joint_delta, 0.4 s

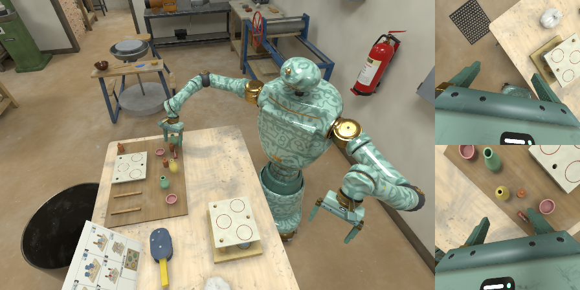R joints 90 83 -83 98 115 -83 19, 493 -475 935, 28 12 -95, 33 -94 -2, 82. L joints 74 67 -34 116 132 -138 97, 478 374 1081, 35 2 -94, 9 -100 2, 110. Torso joints 278. Base. Camera 961 347 1828, -49 -49 -72, -69 72 -3

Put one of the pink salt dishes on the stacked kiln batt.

R478458442300515582340500 L499499500500499500500500 B500500500
